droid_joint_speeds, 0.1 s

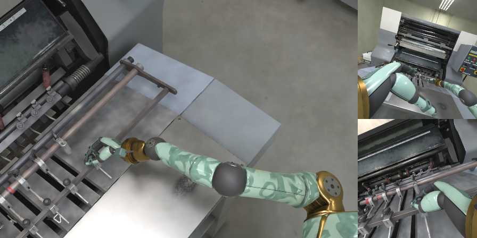R joints 116 1 -40 70 119 -25 -11, 593 -352 1055, 77 40 -50, 33 -92 -23, 0, tips 17 42 102, 14 50 103, 3 38 58. L joints 123 49 105 78 136 67 -131, 374 75 1347, -24 -86 -46, -95 30 -5, 81, tips 13 10 103, 18 -89 104, 3 -89 105. Torso joints 725. Camera 429 126 2176, -6 -46 -88, -100 9 2

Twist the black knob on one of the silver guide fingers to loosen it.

[0.01, 0.09, 0.01, -0.06, -0.17, -0.14, 0.05, 1.00, 0.000, 0.000, 0.000, 0.000, 0.000, 0.000, 0.000, 0.000, 0.000, 0.00, 0.01, 0.00, 0.01, 0.00, 0.00, 0.00, 0.00, 0.000, 0.000, 0.000, 0.000, 0.000, 0.000, 0.000, 0.000, 0.000, 0.000]
